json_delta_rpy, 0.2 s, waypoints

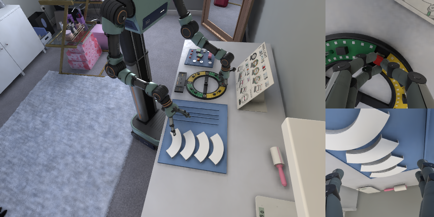R 470 -290 137, 55 0 -83, 0 100 0, 126, tips 0 -75 146, 12 74 147, -12 74 147. L 499 248 32, -1 7 -100, 76 -65 -5, 0, tips 0 10 145, 12 -13 147, -12 -3 145. Base. Camera 845 -866 1121, -42 48 -77, 81 58 -8

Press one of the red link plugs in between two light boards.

{"right": {"position": {"x": 0.0, "y": 0.0, "z": 0.1}, "index": {"index_x": 0.0, "index_y": -0.1, "index_z": 0.0}, "middle": {"middle_x": 0.0, "middle_y": -0.1, "middle_z": 0.0}}, "left": {"position": {"x": 0.0, "y": 0.2, "z": -5.1}, "rotation": {"roll": -0.2, "pitch": 0.3, "yaw": -0.2}, "thumb": {"thumb_x": 0.0, "thumb_y": -12.3, "thumb_z": -5.5}, "index": {"index_x": 0.0, "index_y": 17.0, "index_z": -7.4}, "middle": {"middle_x": 0.0, "middle_y": 2.1, "middle_z": -1.4}}}
